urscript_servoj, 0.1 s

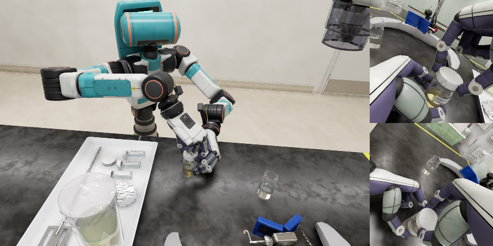R joints 132 52 -107 91 95 -62 22, 647 -234 90, 1 -1 -100, 95 31 0, 35, tips 16 18 122, 24 68 123, 6 69 123, -8 28 65, -16 31 56. L joints 76 6 -57 83 47 -45 86, 648 -231 36, -6 -90 -43, -100 7 0, 37, tips 16 -17 122, 24 -69 123, 7 -70 123, -8 -29 64, -17 -31 56. Torso joints 226. Camera 996 -593 557, -59 55 -58, 66 75 4
servoj([2.3044, 0.9021, -1.8737, 1.5860, 1.6646, -1.0853, 0.3792]) # right
rq_move(158) # right
set_thumb([0.016, 0.018, 0.122]) # right
set_index([0.024, 0.068, 0.123]) # right
set_middle([0.006, 0.069, 0.123]) # right
set_ring([-0.008, 0.028, 0.065]) # right
set_little([-0.016, 0.031, 0.056]) # right
servoj([1.3279, 0.1058, -0.9885, 1.4519, 0.8211, -0.7821, 1.4957]) # left
rq_move(154) # left
set_thumb([0.016, -0.017, 0.122]) # left
set_index([0.024, -0.069, 0.123]) # left
set_middle([0.007, -0.070, 0.123]) # left
set_ring([-0.008, -0.029, 0.064]) # left
set_little([-0.017, -0.031, 0.056]) # left
set_torso([0.226])

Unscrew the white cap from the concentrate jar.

servoj([2.1863, 0.8967, -1.7376, 1.4276, 1.9291, -1.1364, -0.2006]) # right
rq_move(199) # right
set_thumb([0.016, 0.037, 0.118]) # right
set_index([0.023, 0.060, 0.121]) # right
set_middle([0.005, 0.060, 0.120]) # right
set_ring([-0.008, 0.028, 0.062]) # right
set_little([-0.016, 0.031, 0.057]) # right
servoj([1.3324, 0.1098, -0.9905, 1.4455, 0.8551, -0.7731, 1.4660]) # left
rq_move(194) # left
set_thumb([0.017, -0.039, 0.117]) # left
set_index([0.022, -0.059, 0.121]) # left
set_middle([0.006, -0.059, 0.120]) # left
set_ring([-0.008, -0.029, 0.063]) # left
set_little([-0.017, -0.031, 0.057]) # left
